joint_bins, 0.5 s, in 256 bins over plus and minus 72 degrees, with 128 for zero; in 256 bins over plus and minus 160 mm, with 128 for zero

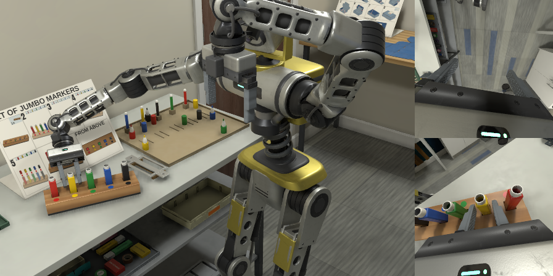R joints 64 53 -86 39 -34 75 -107, 524 -383 74, 22 74 -64, 96 -29 -1, 36. L joints -23 142 51 81 136 -108 33, 389 259 516, 0 0 -100, 0 100 0, 110. Torso joints 466. Base. Camera 971 969 935, -52 -71 -47, -79 61 -4

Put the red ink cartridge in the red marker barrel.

133 147 122 145 129 129 133 84 128 128 128 128 128 128 128 255 128 128 128 128
